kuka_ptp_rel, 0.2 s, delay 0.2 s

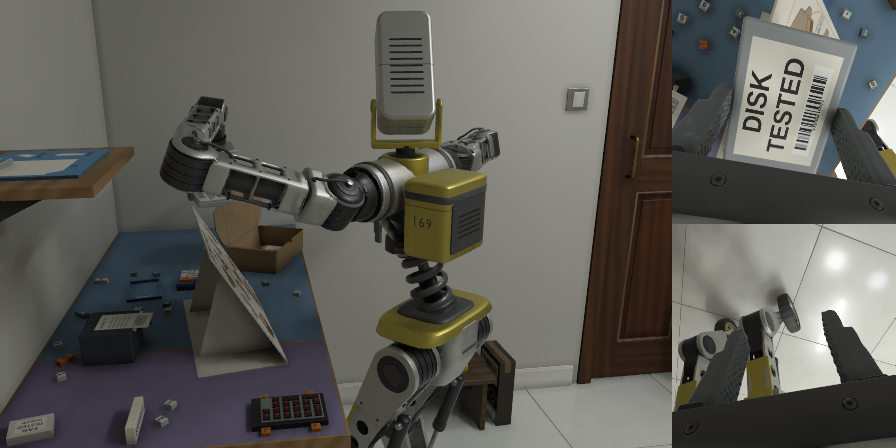R joints 102 80 -113 135 84 -80 65, 299 -291 117, 0 0 -100, -17 -99 0, 60. L joints 128 60 -105 111 106 -83 27, 437 235 330, 30 -13 -95, -41 -91 0, 80. Torso joints 415. Base. Camera -736 1124 685, 63 -72 -29, -76 -66 -1

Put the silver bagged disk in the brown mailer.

R: PTP_REL {A1 0.02, A2 0.09, A3 0.01, A4 0.09, A5 -0.03, A6 -0.02, A7 0.01}
L: PTP_REL {A1 0.06, A2 0.05, A3 0.02, A4 0.10, A5 0.01, A6 -0.03, A7 0.06}
L: GRIP(74.6)
SET_base({forward -2.8, left 0.1, turn_left -6.83})
